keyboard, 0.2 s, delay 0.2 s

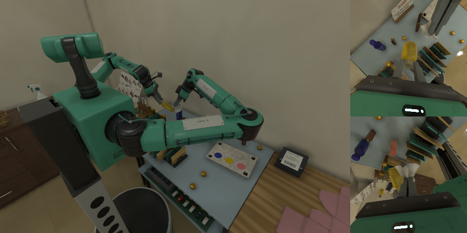R -25 471 822, -54 83 12, -13 6 -99, 3. L -121 479 888, 46 89 -1, -15 7 -99, 28. Base. Camera 772, -3 56 83, 100 6 0

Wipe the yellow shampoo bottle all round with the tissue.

R> a8 f13 w14 L> x28
